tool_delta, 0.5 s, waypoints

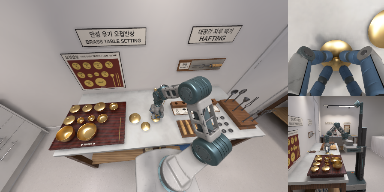R 107 738 464, 1 100 0, -83 1 56, 26, tips 0 -22 158, 22 0 158, 0 23 157, -23 0 157. Base. Camera 780, 0 72 69, 100 0 0

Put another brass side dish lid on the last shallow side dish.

R500500508500500500482t500510500i491500500m500491500r508500500 B500500500
